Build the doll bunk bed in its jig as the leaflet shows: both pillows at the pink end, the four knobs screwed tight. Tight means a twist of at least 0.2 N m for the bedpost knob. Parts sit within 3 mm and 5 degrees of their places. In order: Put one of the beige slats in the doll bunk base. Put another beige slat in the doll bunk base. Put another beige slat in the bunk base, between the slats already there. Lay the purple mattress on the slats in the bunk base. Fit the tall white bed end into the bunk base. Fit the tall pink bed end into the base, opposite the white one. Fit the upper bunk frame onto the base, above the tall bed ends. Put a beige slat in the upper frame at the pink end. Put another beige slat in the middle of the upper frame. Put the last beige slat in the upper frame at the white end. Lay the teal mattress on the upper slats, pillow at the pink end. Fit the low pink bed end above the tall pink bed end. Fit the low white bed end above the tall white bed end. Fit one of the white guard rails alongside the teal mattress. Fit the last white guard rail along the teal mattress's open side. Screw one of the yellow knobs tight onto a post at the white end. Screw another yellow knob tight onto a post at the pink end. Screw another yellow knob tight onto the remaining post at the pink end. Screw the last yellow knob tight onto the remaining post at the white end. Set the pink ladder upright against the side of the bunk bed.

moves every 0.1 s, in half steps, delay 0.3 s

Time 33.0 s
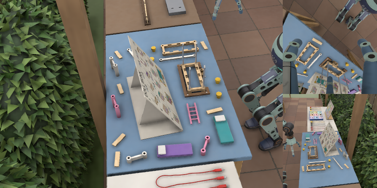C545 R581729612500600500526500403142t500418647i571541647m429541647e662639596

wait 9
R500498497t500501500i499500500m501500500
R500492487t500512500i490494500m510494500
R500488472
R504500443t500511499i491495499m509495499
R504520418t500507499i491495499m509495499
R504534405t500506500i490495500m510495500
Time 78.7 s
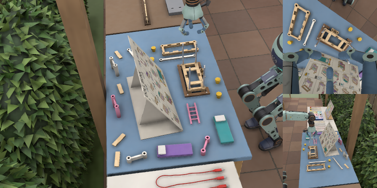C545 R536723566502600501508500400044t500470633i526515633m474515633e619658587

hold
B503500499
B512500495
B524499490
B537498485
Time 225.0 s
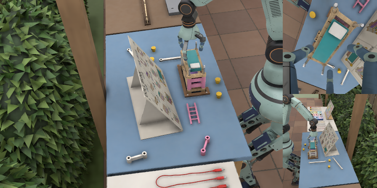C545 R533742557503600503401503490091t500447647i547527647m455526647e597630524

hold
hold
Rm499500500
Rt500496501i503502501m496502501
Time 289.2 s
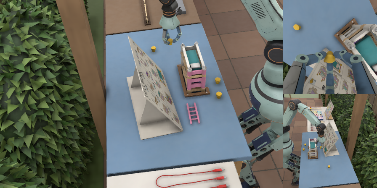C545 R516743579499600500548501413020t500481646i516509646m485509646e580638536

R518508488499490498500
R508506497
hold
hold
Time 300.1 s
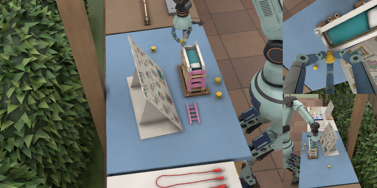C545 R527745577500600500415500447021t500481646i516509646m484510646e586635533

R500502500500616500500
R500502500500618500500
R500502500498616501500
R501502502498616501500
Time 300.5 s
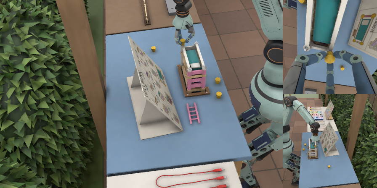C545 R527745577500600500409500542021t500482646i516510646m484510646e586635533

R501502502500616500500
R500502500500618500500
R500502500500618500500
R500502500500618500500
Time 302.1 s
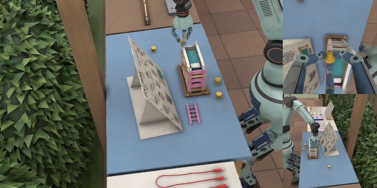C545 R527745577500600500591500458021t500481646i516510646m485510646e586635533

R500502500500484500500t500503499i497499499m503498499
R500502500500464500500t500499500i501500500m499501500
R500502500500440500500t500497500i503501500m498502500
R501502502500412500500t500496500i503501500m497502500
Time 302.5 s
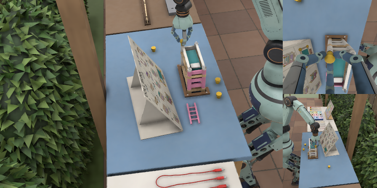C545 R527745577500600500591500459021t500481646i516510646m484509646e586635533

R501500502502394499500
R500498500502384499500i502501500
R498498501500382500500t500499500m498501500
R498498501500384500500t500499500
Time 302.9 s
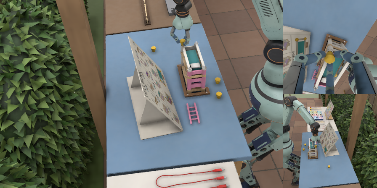C545 R527745577500600500600500499027t500478646i518511646m482511646e586635534

R500500500500384500500i501501500
R499500498500382500500
R500500500500384500500
R500500500500382500500i501500500
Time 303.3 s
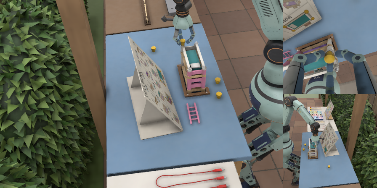C545 R527745578500600500556500583031t500476646i520512646m479512646e586635534

R500500500500384500500
R500500500502382499500
R498500501502384499500
R499500498500384500500
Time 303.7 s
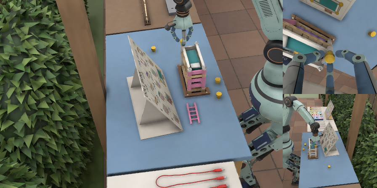C545 R527745578500600500473500596032t500476646i521512646m479512646e586635534

R499500498500384500500
R500500500500384500500
R500500500502382499500
R500500500502382499500
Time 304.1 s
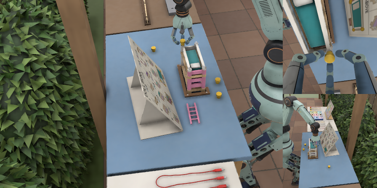C545 R527745577500600500409500542033t500476646i521512646m479512646e586635533

R500500500502382499500
R500500500500382500500
R502500499500384500500
R502500499502386499500
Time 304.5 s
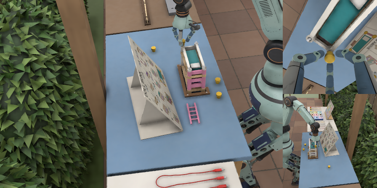C545 R527745577500600500410500457033t500476646i521512646m479512646e586635533

R500500500502384499500
R500500500500382500500
R500500500500388500500
R500500500500394500500
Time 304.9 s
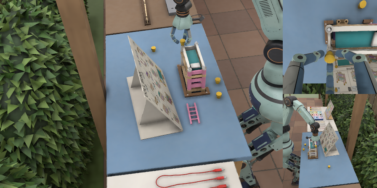C545 R527745577500600500464500407033t500476646i521512646m479512646e586635533

R500500500500412500500
R501500502500448500500
R501500502500482500500
hold
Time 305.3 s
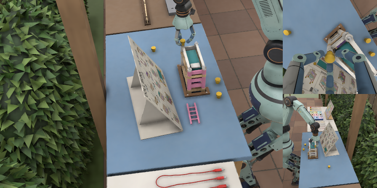C545 R527745577500600500553500415033t500476646i521512646m479512646e586635534

hold
R500500500500502500500t500504500i496498500m504498500
R500500500500504500500
R500500500500506500500t500504500m504497500
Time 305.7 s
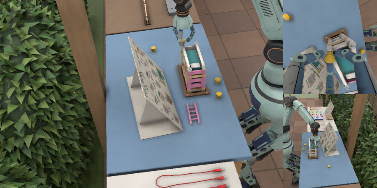C545 R527745578500600499565500424033t500476646i521512646m479512646e586635534

R500500500500506500500t500504500i496498500m504497500
R500500500500506500500t500504500i496498500m500499500
R500500500500512500500t500499500i496498500
R500500500500528500500t500503498i496497498m506496497
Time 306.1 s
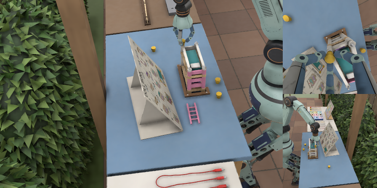C545 R527745577500600499563500422025t500480646i518510646m482510647e586635534

R500502500500550500500t500507497i492495495m511494495
R499502498500580500500t500508497i491496495m511494495
R499502498500604500500
R500502500500616500500i489497495m510493495
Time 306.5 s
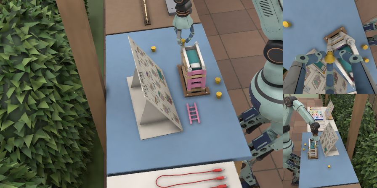C545 R527745578500600500544500410022t500481646i517509647m483510646e586635534

R500502500500618500500t500509496i488496494m511493494
R499502498500616500500t500510496i486495494m512492494
R499502498500618500500m513491493
R498502501498618501500i486495494
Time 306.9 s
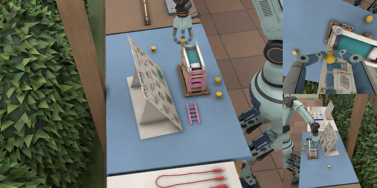C545 R527745577500600500465500406021t500481646i517509646m484510646e586635534

R498502501498618501500
R498502501498618501500
R498502501500616500500
R498502501500616500500
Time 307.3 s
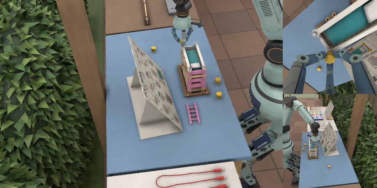C545 R527745577500600500405500468021t500482646i517509646m484509646e586635534

R498502501498616501500
R498502501498618501500
R501502502500618500500
R501502502500618500500
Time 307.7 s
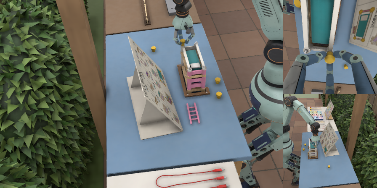C545 R527745577500600500409500542021t500482646i517509646m484509646e586635534

R500502500500620500500
R501502502500618500500
R501502502500618500500
R501502502501618502500
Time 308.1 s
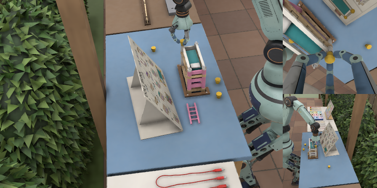C545 R527745577500600500485500599021t500482646i517509646m484509646e586635534

R501502502501618502500i486496493
R500502500498616501500
R500502500498616501500
R502502499500616500500
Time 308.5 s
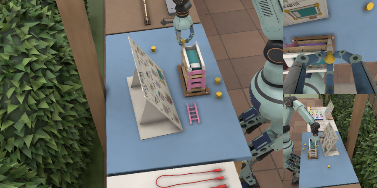C545 R527745578500600500567500574021t500482646i516509646m484509646e586635534

R502502499500616500500
R500502500500606500500
R500502500500590500500
R502502499500554500500
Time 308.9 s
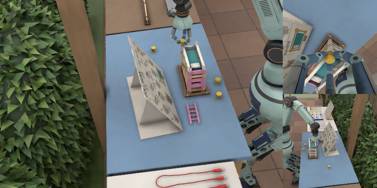C545 R527745578500600500600500497021t500482646i516509646m484509646e586635534

hold
hold
hold
R500502500500494500500t500505498i493498497m507496497
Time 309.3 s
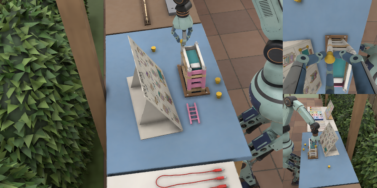C545 R527745578499600500590500456021t500482646i516509646m484509646e586635534

R500502500500484500500t500501500i499500500m501500500
R500502500500464500500t500498500i502501500m498501500
R500502500502440499500t500496500i504502500m497502500
R500500500502414499500t500496500
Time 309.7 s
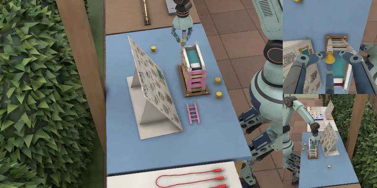C545 R527745578499600500592501460022t500481646i517510646m483509646e586635534

R500498500500394500500t500497500i502501500
R500498500500384500500i501501500m498501500
R500498500500382500500t500499500i501501500m499501500
R498500501502382499500t500499500m499501500
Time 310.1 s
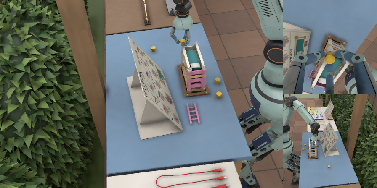C545 R527745577500600500600500508029t500477646i520511646m480511646e586635534

R498500501502382499500
R500500500500380500500i501500501
R500500500500382500500
R500500500500384500500
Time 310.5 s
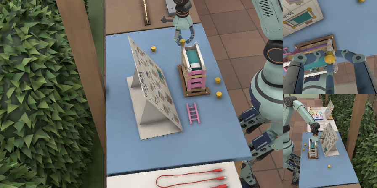C545 R527745578500600500549500587032t500476646i521512646m479512646e586635534

R499500498500382500500
R499500498502384499500
R500500500502386499500
R500500500500384500500
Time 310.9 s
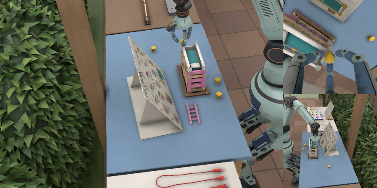C545 R527745577499600500463500593033t500476646i522512647m479512646e586635534

R500500500499382498500
R500500500502382499500
R500500500502384499500
R500500500500382500500
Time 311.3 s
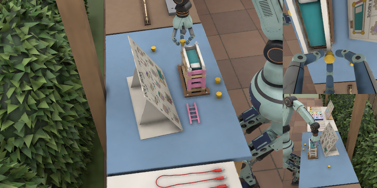C545 R527745577500600500409500542033t500476646i522512647m479512646e586635534

R500500500500384500500
R500500500500382500500
R502500499502384499500
R500500500502384499500
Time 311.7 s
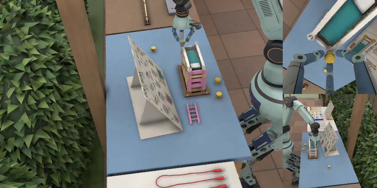C545 R527745577500600500415500447033t500476646i522512647m479512646e586635534

R500500500500384500500
R500500500500384500500
R502500499500386500500
R500500500500396500500
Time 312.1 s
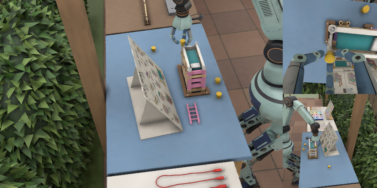C545 R527745577500600500485500401033t500476646i522512647m479512646e586635534

R500500500500414500500
R500500500500448500500
hold
hold
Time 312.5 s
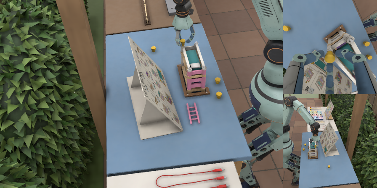C545 R527745577500600499553500415033t500476646i522512647m479512646e586635534

hold
Rt500505500i495497500m504498500
R500500500500504500500
Rt500505500i495497500m504498500
R500500500500506500500t500505500i495497499m504498500
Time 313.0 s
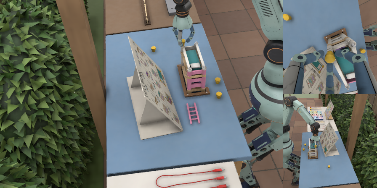C545 R527745577500600499565500424033t500476646i522512647m479512646e586635534

R500500500500508500500t500499500i499500499m504498500
R500500500500512500500t500502499i496498498m502499499
R500502500500528500500t500506497i491495496m507496496
R500502500500550500500t500509496i488494494m509494494
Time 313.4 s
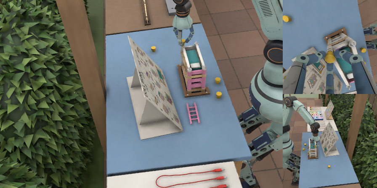C545 R527745577500600499561500421024t500480647i518510647m483510647e586635534

R500500500500580500500i488495495
R500500500500604500500m508494496
R500500500500612500500t500508497i488495495m509494496
R500502500500616500500t500509496i487494494m510493495
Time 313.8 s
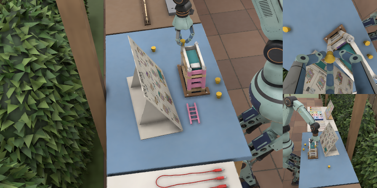C545 R527745577500600500527500404021t500481646i517509646m484510646e586635534

R499502498500618500500t500510496i486493493m512492494
R499502498500618500500t500511495i485493493m513492493
R498502501500616500500
R500502500498616501500
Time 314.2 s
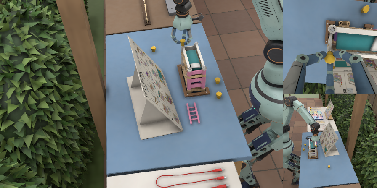C545 R527745577500600500445500417021t500481646i516508646m484509646e586635534

R500502500498616501500
R498502501500618500500
R498502501500620500500
R500502500498618501500
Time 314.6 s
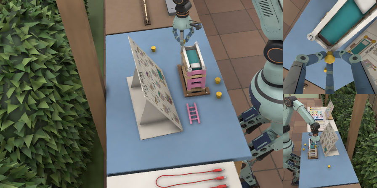C545 R527745577500600500401500488021t500482646i516509646m484509646e586635534

R500502500498618501500
R498502501500616500500
R500502500500616500500
R500502500500616500500
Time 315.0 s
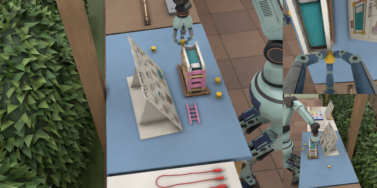C545 R527745577500600500428500570021t500482646i516509646m484509646e586635534

R500502500500616500500
R500502500500616500500
R500502500500618500500
R500502500500620500500
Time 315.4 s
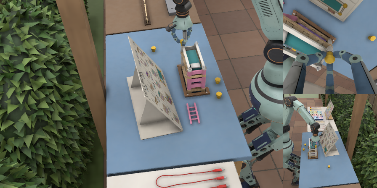C545 R527746577500600500496500600021t500482646i516509646m484509646e585635534

R500502500501618502500
R500502500501616502500
R500502500498616501500
R500502500498618501500
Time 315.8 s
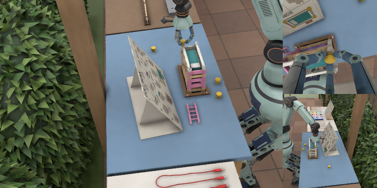C545 R527746577500600500581500558021t500482646i516509646m484509646e586635534

R500502500500608500500
R500502500500588500500
R500502500500552500500
hold
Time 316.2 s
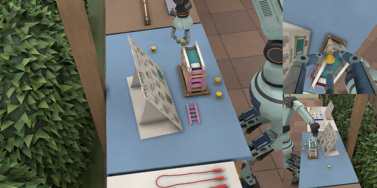C545 R527746577500600500598500478021t500482646i516509646m484509646e586635534

hold
hold
R500502500500494500500t500505498i492497497m506496497
R500502500500484500500t500501500i499500500m501500500
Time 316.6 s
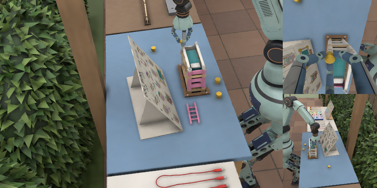C545 R527746577500600500590500456021t500482646i516509646m484509646e586635534

R500500500500464500500t500498500i502501500m498501500
R500500500500440500500t500496500i504502500m497502500
R500500500500414500500
R500498500500396500500m498502500
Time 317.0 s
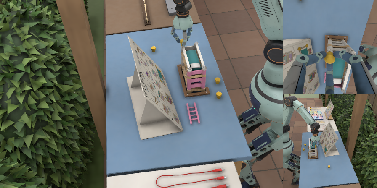C545 R527746577500600500593500464023t500481646i517510647m483509646e586635534

R498498501502388499500t500499500i502501500
R498498501502386499500t500499500m499501500
R500498500500386500500t500498500i501501500
R500498500500386500500
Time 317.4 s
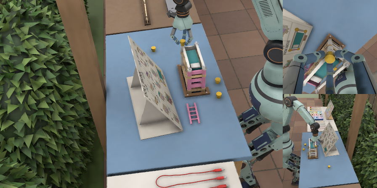C545 R527745578500600500592500540030t500477646i520511647m480511646e586635534

R500500500500384500500
R497500500500384500500m499500500
R498500501500388500500
R500500500500384500500
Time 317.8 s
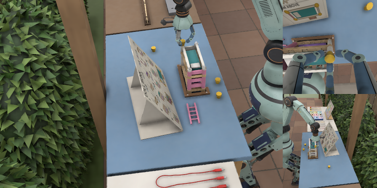C545 R527745577500600500530500596032t500475646i521512647m479512646e586635534

R500500500502384499500
R500500500502384499500
R499500498500384500500
R500502500500386500500
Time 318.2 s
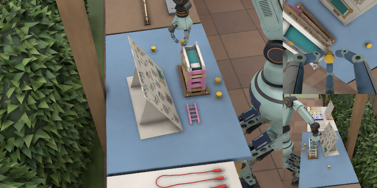C545 R526745578500600500448500586033t500475646i521512647m479512646e586635534

R500500500502388499500
R500500500502388499500
R502500499500386500500
R502500499500386500500
